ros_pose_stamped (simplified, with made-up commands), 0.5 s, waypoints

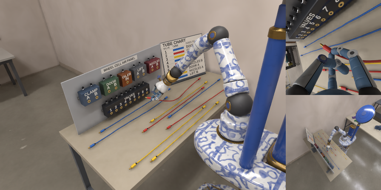R 610 2 111, 53 37 -77, -63 -43 -64, 14, tips 0 28 100, 5 -1 141, -12 1 144. Base. Camera -201 795 814, 65 -57 -51, -69 -71 -9
pose: {position: {x: 0.6104, y: 0.0017, z: 0.1114}, orientation: {x: -0.832, y: 0.436, z: -0.156, w: 0.305}}
gripper: {position: 0.0141}
thumb: {thumb_x: 0.0000, thumb_y: 0.0282, thumb_z: 0.1000}
index: {index_x: 0.0053, index_y: -0.0012, index_z: 0.1410}
middle: {middle_x: -0.0116, middle_y: 0.0005, middle_z: 0.1442}
base: {forward: 0.0000, left: 0.0000, turn_left: 0.000}

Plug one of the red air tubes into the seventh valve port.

pose: {position: {x: 0.6178, y: -0.0010, z: 0.1111}, orientation: {x: -0.742, y: 0.582, z: -0.204, w: 0.263}}
gripper: {position: 0.0124}
thumb: {thumb_x: 0.0000, thumb_y: 0.0280, thumb_z: 0.1006}
index: {index_x: -0.0090, index_y: -0.0044, index_z: 0.1319}
middle: {middle_x: 0.0041, middle_y: -0.0012, middle_z: 0.1365}
base: {forward: 0.0000, left: 0.0001, turn_left: 0.001}
